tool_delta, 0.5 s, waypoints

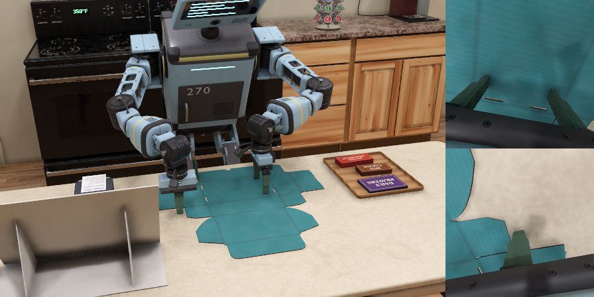R -155 805 1356, 1 100 0, -98 1 -20, 0. L 111 804 1520, 1 100 0, -22 0 98, 100. Base. Camera 1559, -1 40 91, 100 3 0

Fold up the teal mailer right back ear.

R501487504500501500500 L500501510500500500501 B500500500
